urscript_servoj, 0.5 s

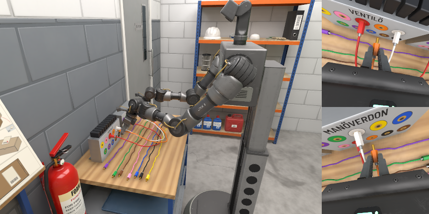R joints 30 0 -14 73 2 -75 16, 683 -193 105, 46 -2 -89, -5 -100 0, 15. L joints 35 -2 -27 71 -1 -78 29, 685 103 133, 47 2 -88, 4 -100 0, 15. Torso joints 906. Base. Camera 213 1126 771, 20 -90 -40, -98 -22 0
servoj([0.5205, 0.0077, -0.2494, 1.2709, 0.0265, -1.3113, 0.2706]) # right
rq_move(220) # right
servoj([0.6087, -0.0391, -0.4641, 1.2360, -0.0142, -1.3686, 0.5103]) # left
rq_move(220) # left
set_torso([0.906])
set_base([0.000, 0.000, 0.0000])

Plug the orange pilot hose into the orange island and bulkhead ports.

servoj([0.5391, -0.0050, -0.2242, 1.0823, -0.0110, -1.1400, 0.2448]) # right
rq_move(255) # right
servoj([0.6217, -0.0499, -0.4357, 1.1609, -0.0493, -1.3018, 0.4778]) # left
rq_move(255) # left
set_base([0.000, 0.000, 0.0003])
